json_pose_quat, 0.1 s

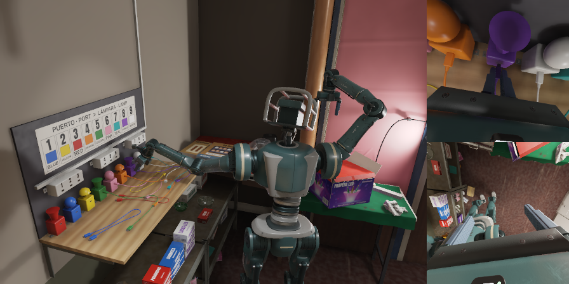R 303 -286 415, 0 0 -100, 0 -100 0, 110. L 388 799 51, 20 53 -82, 94 -35 1, 12. Base. Camera -1227 399 827, 94 -4 -35, -4 -100 0
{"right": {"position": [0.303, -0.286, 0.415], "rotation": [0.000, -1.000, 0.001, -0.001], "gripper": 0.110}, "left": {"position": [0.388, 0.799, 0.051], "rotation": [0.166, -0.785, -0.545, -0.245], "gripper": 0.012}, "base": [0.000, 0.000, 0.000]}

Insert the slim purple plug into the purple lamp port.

{"left": {"position": [0.391, 0.805, 0.051], "rotation": [0.167, -0.784, -0.544, -0.247], "gripper": 0.000}}
